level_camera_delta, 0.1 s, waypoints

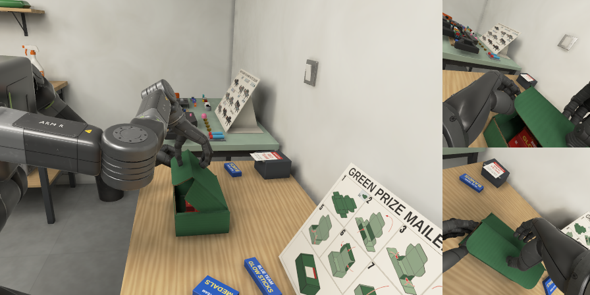R -74 373 862, -7 100 -2, 96 7 27, 48, tips 15 15 124, 21 78 125, 4 78 125, -12 78 121, -28 81 110. L -103 416 961, 95 31 -7, -13 20 -97, 0, tips 16 -38 124, 22 -53 124, 4 -50 124, -12 -46 121, -28 -50 109. Base. Camera 1325, 1 35 94, 100 -4 0

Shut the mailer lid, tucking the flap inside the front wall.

R496504501501500499500t500500500i500500500r500500500l500500500 L501503500501500502501t497481492i499512495m500503498r500500500 B500500500
